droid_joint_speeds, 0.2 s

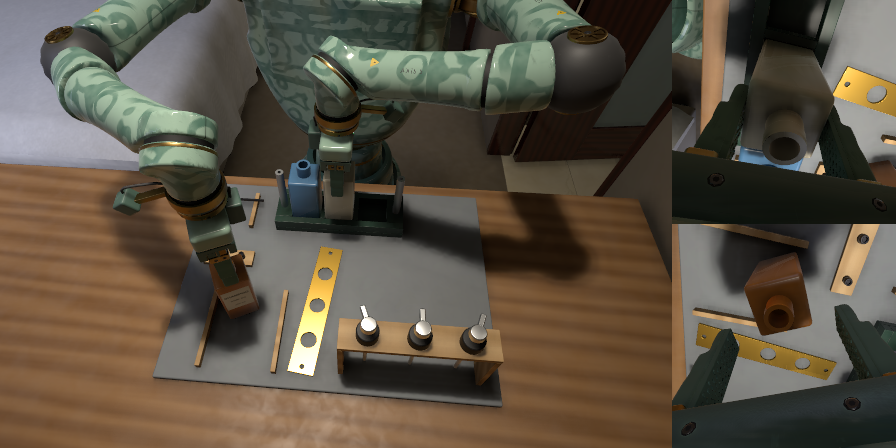R joints 97 22 -80 81 127 -121 -19, 562 -102 164, 1 0 -100, -87 -50 -1, 76. L joints 110 19 -100 122 122 -95 45, 361 33 129, 1 0 -100, 100 8 1, 52. Torso joints 267. Base. Camera 853 119 695, -57 -11 -82, -17 99 -1

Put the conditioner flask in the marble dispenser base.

[0.00, 0.00, 0.00, 0.00, 0.00, 0.00, 0.00, 0.31, -0.04, -0.01, -0.03, 0.00, -0.07, 0.02, 0.01, 0.62, 0.000, 0.000, 0.000, 0.00]
